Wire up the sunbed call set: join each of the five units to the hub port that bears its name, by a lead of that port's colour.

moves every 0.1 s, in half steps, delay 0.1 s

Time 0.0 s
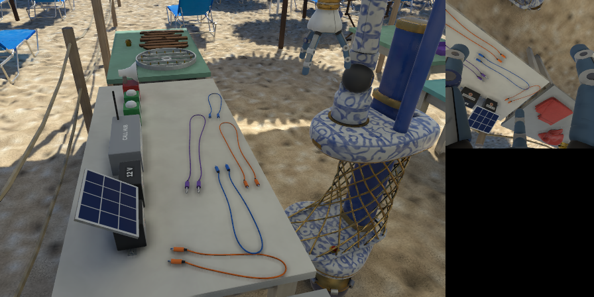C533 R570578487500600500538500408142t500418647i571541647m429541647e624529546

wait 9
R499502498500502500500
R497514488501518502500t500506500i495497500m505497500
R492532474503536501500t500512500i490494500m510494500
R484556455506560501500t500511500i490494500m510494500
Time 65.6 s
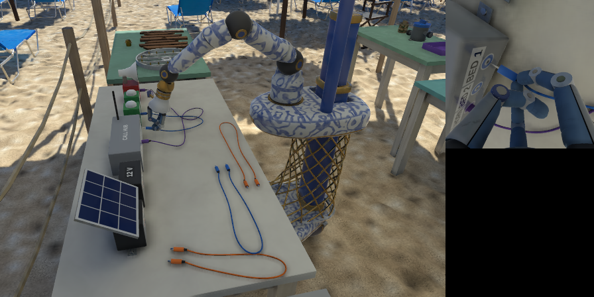C533 R427674557468594494593533519013t500528603i508500637m493500638e513567553

R492498498499500503500
R494498499
R496498501499500503500
R498496501498500508500
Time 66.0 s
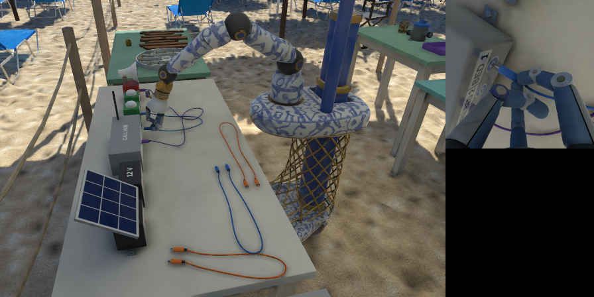C533 R426674556467594493592534519013t500528603i508500638m493500638e513568553

R498492501497502514500
R498490501497502517500
R498492501496500515500
R498494501497500509500
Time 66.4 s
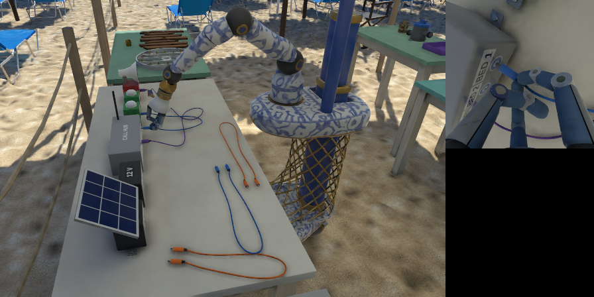C533 R426673556458590492589543518013t500528603i508500638m493500638e514564555

hold
hold
R500500500
hold
R496500498
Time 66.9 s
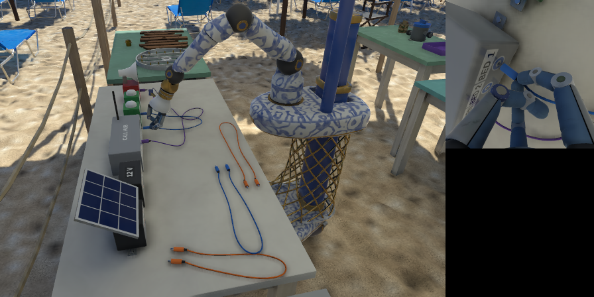C533 R425672556456589491587545518013t500528603i508500638m493500638e514562558

R491500497
R488498496
R488496496
R486496497
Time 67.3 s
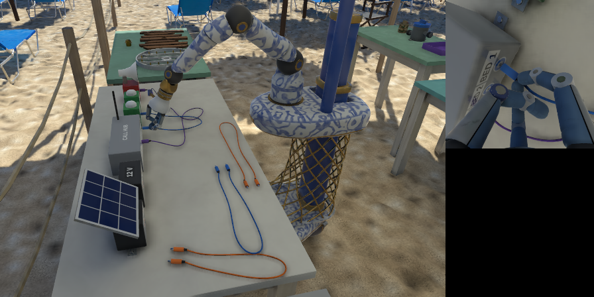C533 R424672556456589491588545518013t500528603i508501638m493501638e514563557

R483496497
R483496497
R483496497501500502500
R482498495
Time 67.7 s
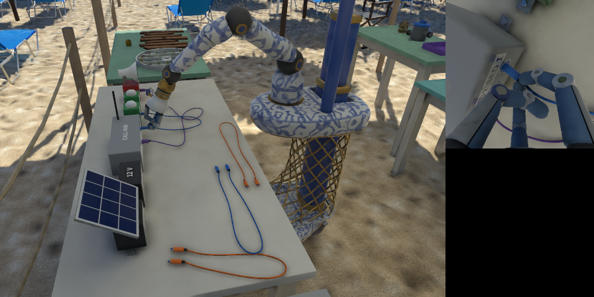C533 R423671555456589491588545518014t500528603i508504639m493504639e513564556

R479498495
R477500494
R477500494
R478502496
